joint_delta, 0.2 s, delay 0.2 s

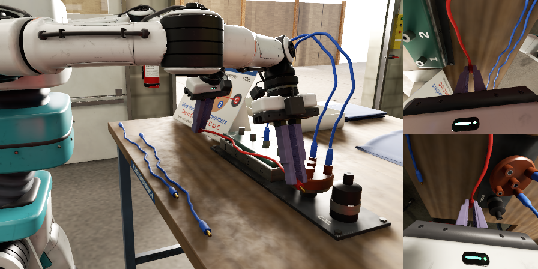R joints 93 31 -98 74 -104 98 -51, 568 -293 94, 3 -38 -92, 100 5 1, 13. L joints 100 10 -109 75 -81 98 -12, 489 126 94, -9 37 -93, -96 -28 -1, 13. Torso joints 377. Base. Camera 190 -866 380, 28 92 -28, 96 -30 0

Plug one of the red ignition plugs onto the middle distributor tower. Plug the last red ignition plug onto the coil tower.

R516558574450588490499487 L522549568519527444559487 B500500500
